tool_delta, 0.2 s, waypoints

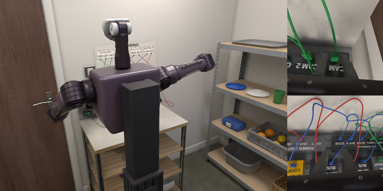R 2 586 1465, -50 64 58, -76 -1 -65, 31. L -443 704 1445, -31 77 57, -88 0 -47, 31. Base. Camera 792, -1 36 93, 100 2 0

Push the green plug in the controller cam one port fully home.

R500500500 L516504473500500500500 B500500500
